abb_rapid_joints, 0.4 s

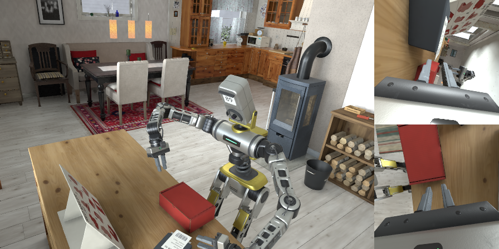R joints 110 46 -102 94 -61 75 -45, 470 -146 1031, 0 38 -93, 100 0 0, 24. L joints 65 48 -80 50 -14 71 -14, 571 244 919, 24 -95 -21, 6 -20 98, 26. Torso joints 388. Base. Camera 1201 771 1795, -64 -66 -40, -74 67 6
T_ROB_R: MoveAbsJ [110.1,45.9,-102.4,94.2,-60.6,75.2,-44.9], vmax, fine, tool0;
T_ROB_R: g_MoveTo 23.7;
T_ROB_L: MoveAbsJ [64.9,47.7,-80.1,49.6,-14.4,71.2,-14.3], vmax, fine, tool0;
T_ROB_L: g_MoveTo 26.3;
Set_torso [387.7];
Set_base [0.0,0.0,0.0];

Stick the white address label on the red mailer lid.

T_ROB_R: MoveAbsJ [110.2,45.8,-102.3,94.1,-60.4,75.4,-44.9], vmax, fine, tool0;
T_ROB_L: MoveAbsJ [65.4,44.3,-83.1,50.9,-12.5,66.0,-15.3], vmax, fine, tool0;
Set_torso [386.1];
Set_base [0.2,0.0,0.0];
